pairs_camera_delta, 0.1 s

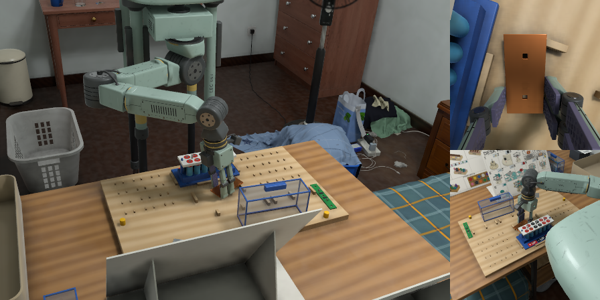R -12 105 1340, 9 82 57, 65 38 -65, 44. Base. Camera 833, 4 -85 -53

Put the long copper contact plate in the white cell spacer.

position x=+0 y=+0 z=+0 rotation rx=-0.1 ry=+0.0 rz=+0.0 grip=-8 | base forward=+0 left=+0 turn_left=+0.0
